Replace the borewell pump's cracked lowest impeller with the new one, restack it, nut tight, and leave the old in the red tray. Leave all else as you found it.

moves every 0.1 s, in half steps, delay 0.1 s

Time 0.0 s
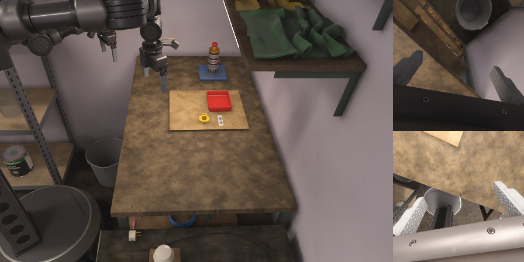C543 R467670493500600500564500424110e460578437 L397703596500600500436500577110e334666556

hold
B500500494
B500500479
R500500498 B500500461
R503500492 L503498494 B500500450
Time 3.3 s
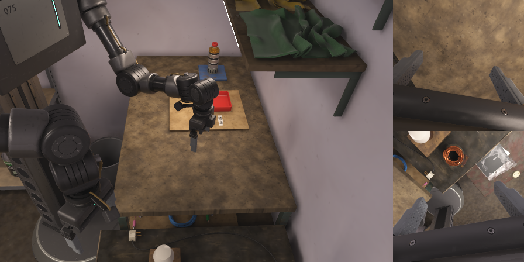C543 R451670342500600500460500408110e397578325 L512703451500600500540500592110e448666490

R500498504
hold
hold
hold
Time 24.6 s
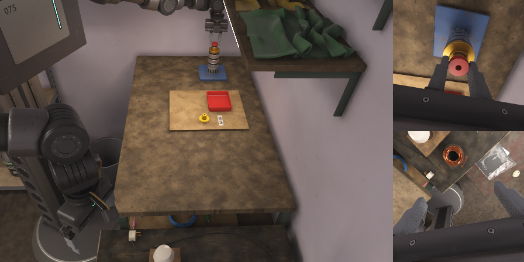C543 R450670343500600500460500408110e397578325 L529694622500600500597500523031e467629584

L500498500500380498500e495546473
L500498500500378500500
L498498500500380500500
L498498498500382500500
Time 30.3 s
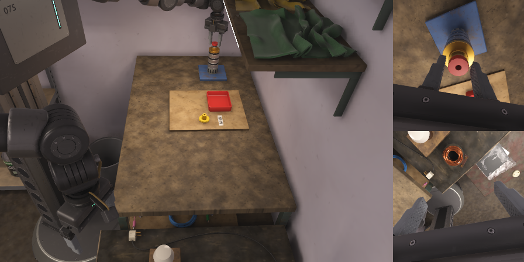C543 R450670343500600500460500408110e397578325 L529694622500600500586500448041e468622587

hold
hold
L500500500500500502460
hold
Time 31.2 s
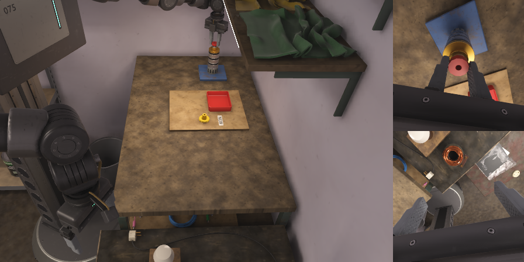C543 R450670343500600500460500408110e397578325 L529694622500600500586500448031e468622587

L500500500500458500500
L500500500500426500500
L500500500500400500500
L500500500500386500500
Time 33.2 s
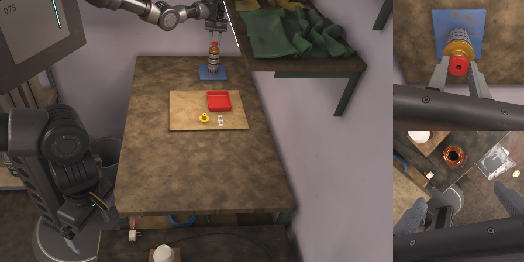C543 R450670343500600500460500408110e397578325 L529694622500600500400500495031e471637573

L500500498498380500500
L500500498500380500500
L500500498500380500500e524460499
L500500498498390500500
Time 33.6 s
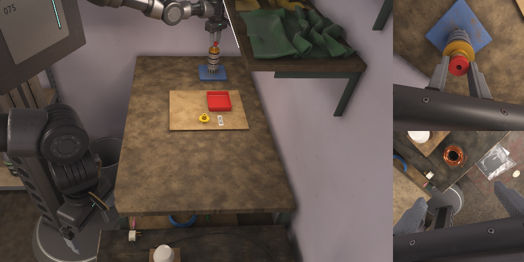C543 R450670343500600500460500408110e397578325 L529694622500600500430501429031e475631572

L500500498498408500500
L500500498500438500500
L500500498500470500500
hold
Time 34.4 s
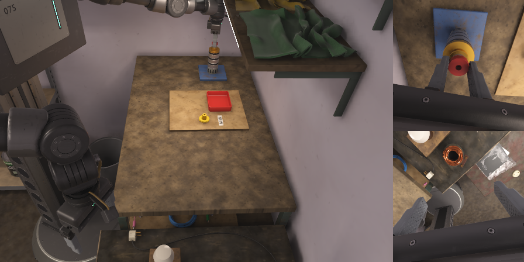C543 R450670343500600500460500408110e397578325 L529694622500600500491500400031e479624572

hold
L500500502500506500500
L498500502500528500500
L498498502500556500500
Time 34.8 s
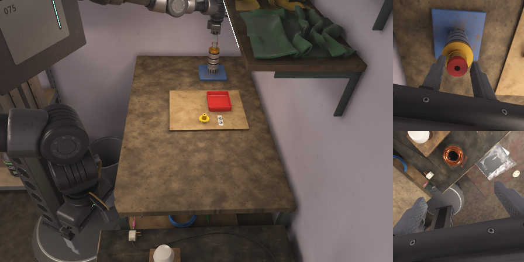C543 R450670343500600500460500408110e397578325 L529694622500600500487500401041e478624572

L500498500500588500500e484536496
L500500500500608500500
L498502498500618500500
L500500500500620500500
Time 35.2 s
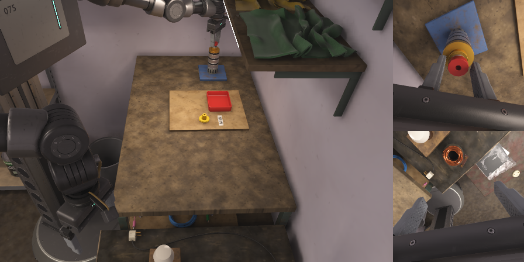C543 R450670343500600500460500408110e397578325 L529694622500600500431500428041e475632572

L500500500500620500500
L500500500500618500500
L498500500500618498500
L498500500498620500500
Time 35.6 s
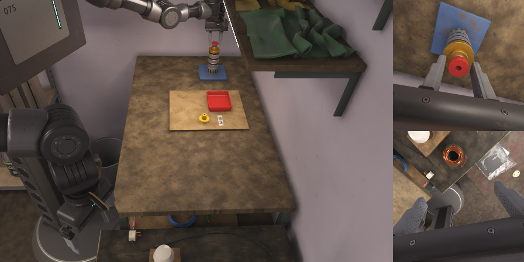C543 R450670343500600500460500408110e397578325 L529694622500600500400500504041e470638573

L500500500500618500500
L500500500500618500500
L500500500500618500500
L500500500498618500500
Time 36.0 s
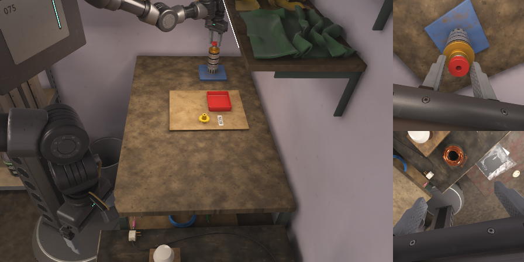C543 R450670343500600500460500408110e397578325 L529694622500600500437499578041e467640575

L500498500498618500500
L500500500500620500500
L500498500500618498500
L500500500500618500500
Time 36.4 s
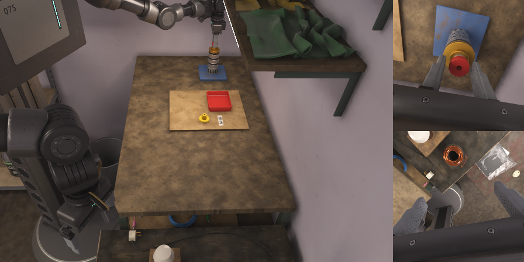C543 R450670343500600500460500408110e397578325 L529694622500600500516500599041e466638578

L500500500500618500500
L500498500500620500500
L500498500498620500500
L500498500498620500500
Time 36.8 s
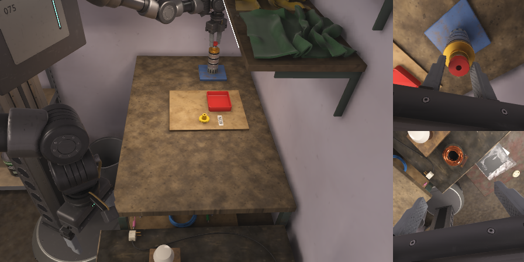C543 R450670343500600500460500408110e397578325 L529694622500600501585500553041e467631583

L500500500500618500500
L498500500500616500500
L498500500500600500500
L500498500498578500500
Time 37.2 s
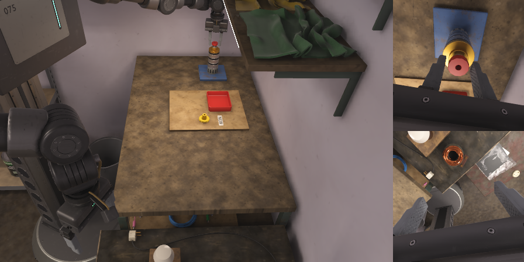C543 R450670343500600500460500408110e397578325 L529694622500600500597501474041e468623587

L500498500500546500500
hold
hold
hold
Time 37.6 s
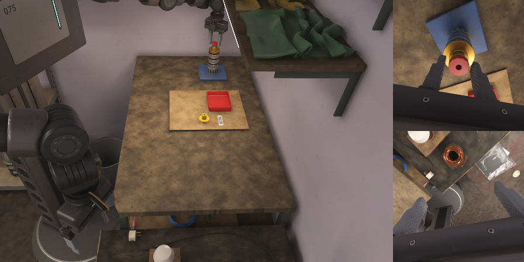C543 R450670343500600500460500408110e397578325 L529694622500600500586501448041e468622587

L500500500498500500460
hold
hold
hold
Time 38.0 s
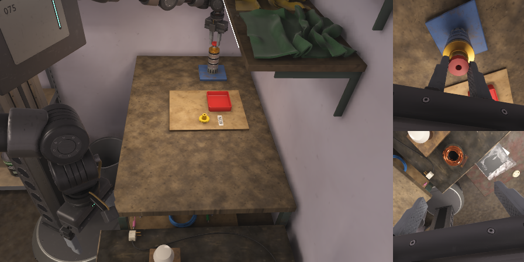C543 R450670343500600500460500408110e397578325 L529694622500600500586500448030e468621587

L500500500500494498500
L500500500500472498500
L500500500500442500500e497518494
L500500500500412500500
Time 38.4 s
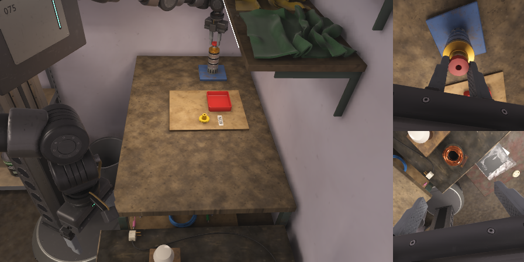C543 R450670343500600500460500408110e397578325 L529694622500600500594500466030e468623587

L500500500500392500500
L500500500500384500500
L500500500500380500500e494542479
L500500500500380500500
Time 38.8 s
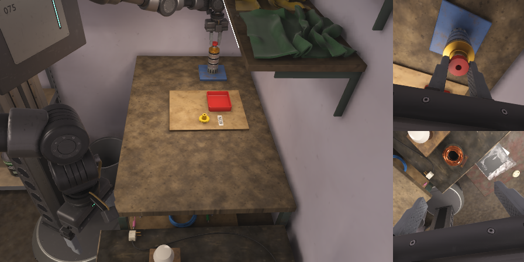C543 R450670343500600500460500408110e397578325 L529694622500600500590500543030e467630584

L498500500500380500500
L498500500500380500500
L498500500500380500500
L498500500500380500500
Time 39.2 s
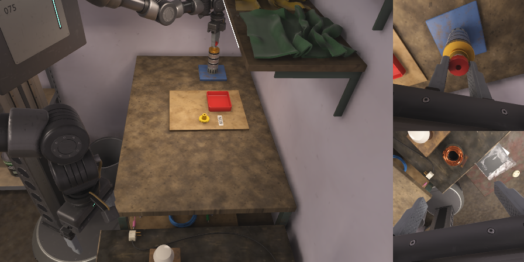C543 R450670343500600500460500408110e397578325 L529694622500600500528500596030e466637579

L498500498500380500500
L498500498500382500500
L498500498500382500500
L498498498500380500500
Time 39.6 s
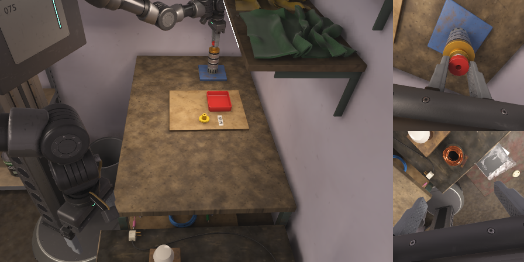C543 R450670343500600500460500408110e397578325 L529694622500600500447500585030e467640575

L498498498500380500500
L498498498500382500500
L498498498500380500500
L498498496500380500500
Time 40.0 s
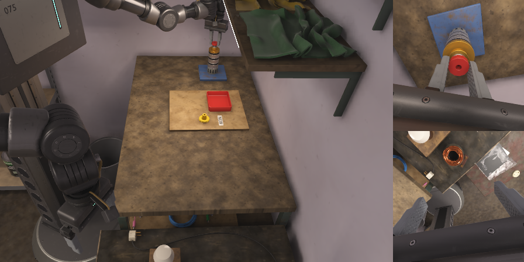C543 R450670343500600500460500408110e397578325 L529694622500600500404500527030e469639574

L498496496498380500500
L498496496498382500500
L500496498500380500500
L500496498500380500500
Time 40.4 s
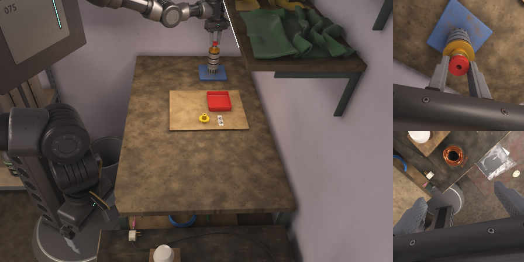C543 R450670343500600500460500408110e397578325 L529694622500600500423500437030e474632572

L500496498500384500500
L500496498500398500500e518466500
L500496498500422500500
L500496498500454500500
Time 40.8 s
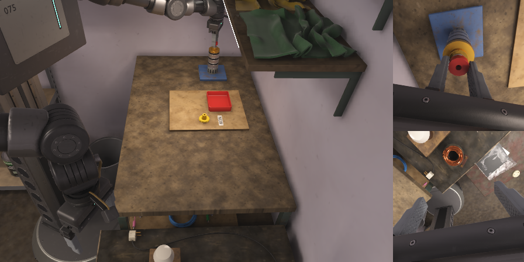C543 R450670343500600500460500408110e397578325 L529693622500600500483500401030e478625572

hold
hold
hold
L500486500
L500474500
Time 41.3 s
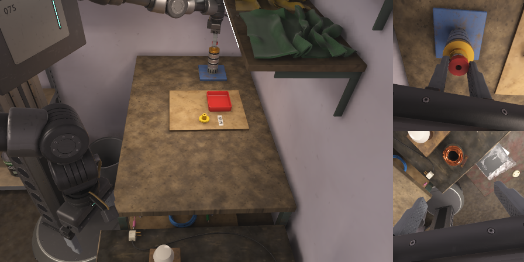C543 R450670343500600500460500408110e397578325 L529693622500600500490500400030e478624572

L496468504500512498500
L487470507502528496500
L476482516507556495500
L470494521511582491500e451578509
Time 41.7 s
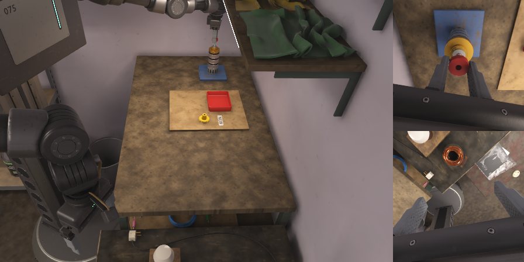C543 R450670343500600500460500408110e397578325 L528687623502600501477502403030e476628572

L463502526515598492500e432592515
L459502526519606494500
L457504524521608496500
L458510520522608498500
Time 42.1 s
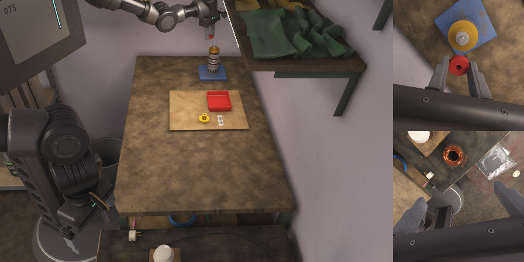C543 R450670343500600500460500408110e397578325 L520687628511599508421514440030e462646575

L459524512522608502500
L458540502519608508500
L459558488517606514500
L460574478514606516500
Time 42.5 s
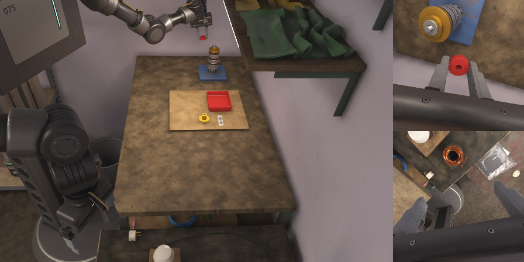C543 R450670343500600500460500408110e397578325 L512693630516598512402514514030e451658571

L461590468510604519500
L460600460506602521500
L463604454502600520500
L463604454498600518500
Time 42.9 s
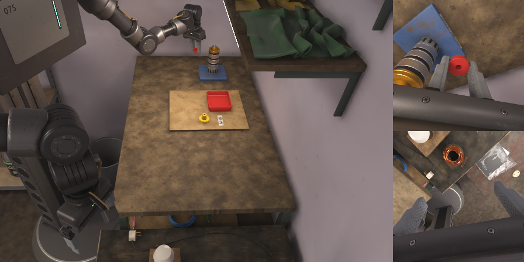C543 R450670343500600500460500408110e397578325 L503712623510599508436500577030e444667564

L464598456496594516500
L468588462495584514500
L475570469495566510500
L484550478497544506500
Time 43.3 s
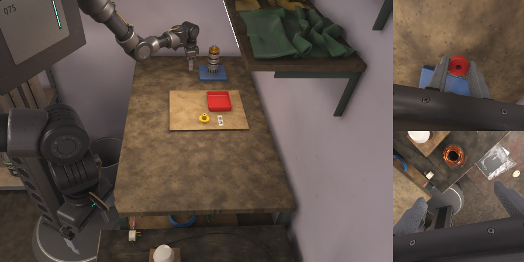C543 R450670343500600500460500408110e397578325 L496731614502600501495499600030e440671560

L491534489498522502500
L496522498
L500510502500500500500
hold
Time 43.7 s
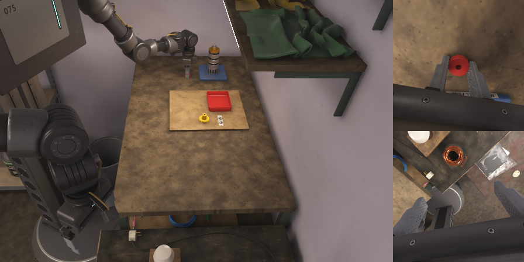C543 R450670343500600500460500408110e397578325 L495737612500600499510500600030e439672560

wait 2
L500500500500500500540
L500500500500500500540
L500500500500500500540
L500500500500500500540
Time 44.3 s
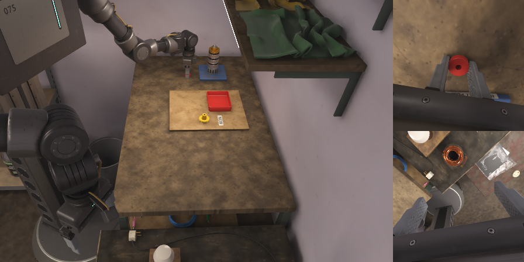C543 R450670343500600500460500408110e397578325 L495738612500600500509500600043e439672560

L500500500
hold
hold
hold
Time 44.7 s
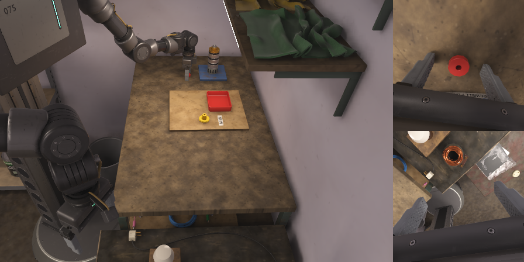C543 R450670343500600500460500408110e397578325 L495738612500600500509500600076e439672560

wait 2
L500492500
L500478500
L502464500502508498500
L504452502504524496500
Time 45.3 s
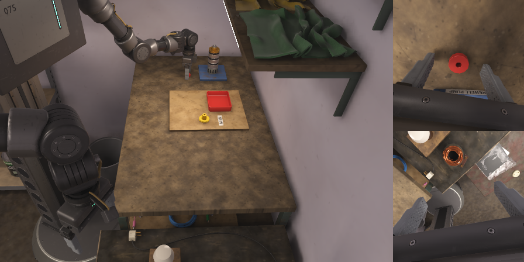C543 R450670343500600500460500408110e397578325 L495734612501600500511500599076e438672559

L508454505509548491500
L513466509513574487500
L519476510520594484500
L523476512524602484500
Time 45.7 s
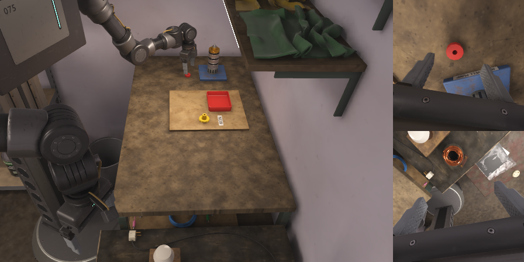C543 R450670343500600500460500408110e397578325 L498726614510599507555488583076e436674557

L521478510528602485500
L521478510530602485500
L521476510534600485500
L523472512538598486500
